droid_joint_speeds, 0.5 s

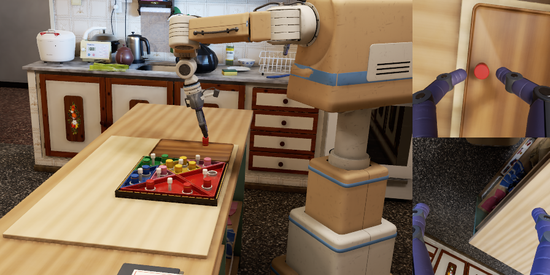R joints 125 1 -106 78 -83 36 74, 400 -89 1172, 0 0 -100, 0 100 0, 126, tips 0 -74 146, 0 74 147. L joints 82 44 -103 78 -69 15 98, 390 315 908, -13 -27 -95, -89 45 0, 36, tips 0 27 146, 0 -26 147. Torso joints 595. Base. Camera -1087 1093 1430, 84 -45 -31, -46 -89 3

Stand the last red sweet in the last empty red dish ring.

[0.00, 0.00, 0.00, 0.00, 0.00, 0.00, 0.00, 0.00, 0.000, 0.000, 0.000, 0.000, 0.000, 0.000, -0.06, -0.03, -0.01, -0.07, 0.05, -0.01, -0.04, 0.79, 0.000, -0.010, 0.000, 0.000, 0.012, 0.000, 0.000, 0.000, 0.000, 0.000]
